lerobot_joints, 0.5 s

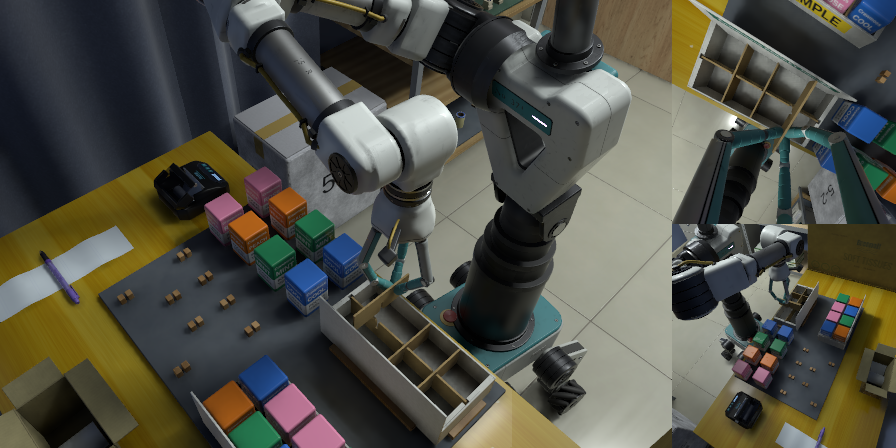R joints 130 18 -103 117 -68 76 -5, 371 49 117, 0 -1 -100, 15 -99 1, 0, tips 0 -7 198, 4 3 199, -4 3 199. Torso joints 187. Base. Camera 708 423 822, -35 -56 -75, -84 54 -1
{"j1.pos": 129.7, "j2.pos": 18.1, "j3.pos": -102.8, "j4.pos": 117.2, "j5.pos": -68.5, "j6.pos": 76.0, "j7.pos": -5.5, "grip.pos": 0, "thumb_x.pos": 0.0, "thumb_y.pos": -7.2, "thumb_z.pos": 198.2, "index_x.pos": 4.2, "index_y.pos": 3.5, "index_z.pos": 198.7, "middle_x.pos": -3.9, "middle_y.pos": 3.5, "middle_z.pos": 198.9, "t1.pos": 186.9, "forward.pos": 0.0, "left.pos": 0.0, "turn_left.pos": 0.0}

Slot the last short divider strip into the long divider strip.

{"j1.pos": 128.9, "j2.pos": 18.0, "j3.pos": -103.3, "j4.pos": 117.6, "j5.pos": -69.6, "j6.pos": 75.3, "j7.pos": -5.4, "grip.pos": 9, "thumb_x.pos": 0.0, "thumb_y.pos": 7.7, "thumb_z.pos": 192.1, "index_x.pos": -15.0, "index_y.pos": -8.4, "index_z.pos": 189.2, "middle_x.pos": 15.5, "middle_y.pos": -8.5, "middle_z.pos": 188.5, "t1.pos": 187.0, "forward.pos": 0.1, "left.pos": 0.0, "turn_left.pos": 0.0}
